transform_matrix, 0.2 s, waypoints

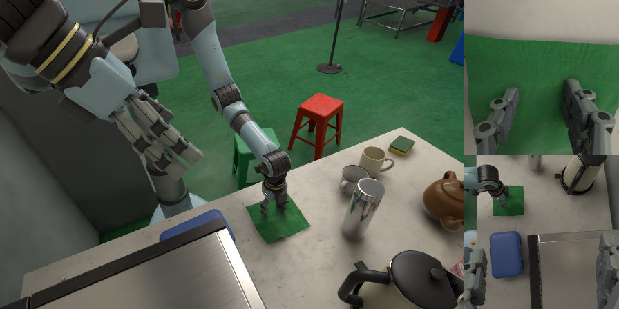R 642 39 543, 6 53 -85, 100 -2 6, 104. L 482 302 10, 0 0 -100, -4 100 0, 50. Camera 939 10 768, -70 25 -67, 39 92 -7
right matrix: -0.015 0.998 0.059 0.642 0.847 -0.019 0.531 0.039 0.531 0.058 -0.845 0.543; gripper: 0.104
left matrix: -0.999 -0.037 0.002 0.482 -0.037 0.999 -0.004 0.302 -0.002 -0.004 -1.000 0.010; gripper: 0.050

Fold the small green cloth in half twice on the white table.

right matrix: -0.014 0.998 0.059 0.643 0.847 -0.019 0.531 0.039 0.531 0.057 -0.846 0.543; gripper: 0.103
left matrix: -1.000 0.024 0.008 0.481 0.024 1.000 -0.004 0.303 -0.008 -0.004 -1.000 0.029
